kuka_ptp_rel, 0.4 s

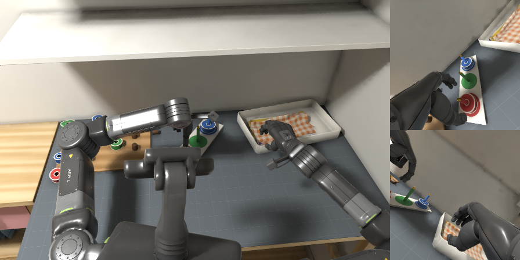R joints 99 67 -71 116 -126 33 -142, 626 -198 106, 54 30 -79, 69 38 61, 30, tips 15 24 124, 21 69 125, 4 69 125, -13 70 122, -28 72 109. L joints 117 26 -76 100 64 -100 77, 588 70 97, 0 0 -100, -99 -15 0, 71, tips 15 -4 124, 24 -90 126, 6 -90 125, -10 -40 66, -21 -39 59. Torso joints 99. Base. Camera -198 -105 855, 73 14 -67, 19 -98 1

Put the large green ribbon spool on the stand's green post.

R: GRIP(30.2)
L: PTP_REL {A1 0.90, A2 -0.43, A3 0.84, A4 -1.03, A5 0.71, A6 -0.83, A7 -0.85}
L: GRIP(71.1)
